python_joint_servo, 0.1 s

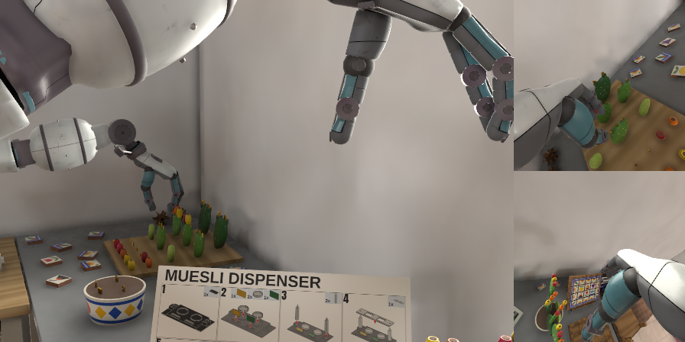R joints 71 69 -31 92 47 -91 42, 697 -651 560, 8 -6 -99, 80 -59 10, 119, tips 21 -14 152, 30 130 154, 6 130 155. L joints 26 51 -5 85 57 -64 -15, 682 579 158, 0 4 -100, -98 21 1, 33, tips 21 -31 153, 34 -85 155, 9 -84 154. Torso joints 558. Camera 362 -1115 629, 34 92 -21, 94 -35 1
right.servo_j([1.234, 1.198, -0.550, 1.603, 0.822, -1.590, 0.734])
right.gripper.move(0.119)
right.move_thumb(0.021, -0.014, 0.152)
right.move_index(0.030, 0.130, 0.154)
right.move_middle(0.006, 0.130, 0.155)
left.servo_j([0.456, 0.890, -0.087, 1.484, 1.003, -1.112, -0.255])
left.gripper.move(0.033)
left.move_thumb(0.021, -0.031, 0.153)
left.move_index(0.034, -0.085, 0.155)
left.move_middle(0.009, -0.084, 0.154)
torso.move(0.558)

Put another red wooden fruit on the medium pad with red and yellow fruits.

right.servo_j([1.235, 1.196, -0.552, 1.600, 0.819, -1.590, 0.733])
left.servo_j([0.266, 0.936, 0.000, 1.588, 1.020, -1.052, -0.180])
left.gripper.move(0.034)
left.move_thumb(0.022, -0.031, 0.154)
left.move_middle(0.009, -0.085, 0.154)
